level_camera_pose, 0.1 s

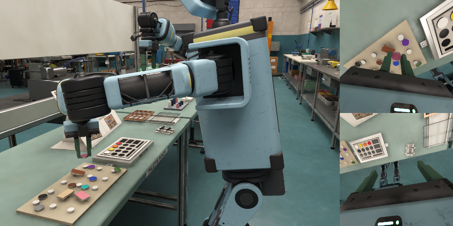R -98 112 1243, 0 100 0, 31 0 95, 110. L -307 381 861, 0 100 0, 90 1 44, 25. Base. Camera 467, 0 26 97, 100 0 0
R475528561500600500531500595110 L423595465500600500590501544025 B500500500

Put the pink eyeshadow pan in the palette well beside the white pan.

R476528561500600500531500595110 L431595478500600500583501555022
